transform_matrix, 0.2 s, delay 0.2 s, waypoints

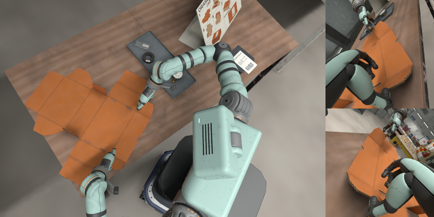R 422 -144 51, 3 13 -99, 20 97 13, 30, tips 12 10 91, 13 68 92, 5 37 62. L 410 146 52, 4 -14 -99, -26 95 -14, 30, tips 12 -10 91, 13 -68 92, 5 -37 63. Base. Camera 251 250 1179, 7 -35 -93, -87 -49 12
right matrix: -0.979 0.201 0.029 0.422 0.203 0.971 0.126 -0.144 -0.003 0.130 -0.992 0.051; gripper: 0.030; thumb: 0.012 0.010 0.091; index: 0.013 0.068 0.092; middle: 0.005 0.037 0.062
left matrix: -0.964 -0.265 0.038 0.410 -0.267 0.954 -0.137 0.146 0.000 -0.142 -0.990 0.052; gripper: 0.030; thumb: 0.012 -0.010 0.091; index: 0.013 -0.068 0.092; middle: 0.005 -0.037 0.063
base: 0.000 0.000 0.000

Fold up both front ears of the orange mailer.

right matrix: -0.977 0.213 -0.030 0.420 0.215 0.967 -0.133 -0.118 0.001 -0.137 -0.991 0.056; gripper: 0.025; thumb: 0.015 0.015 0.089; index: 0.013 0.068 0.091
left matrix: -0.962 -0.271 -0.039 0.410 -0.273 0.954 0.122 0.122 0.005 0.128 -0.992 0.056; gripper: 0.025; thumb: 0.015 -0.015 0.089; index: 0.013 -0.068 0.091; middle: 0.005 -0.037 0.062
base: 0.000 0.000 0.001
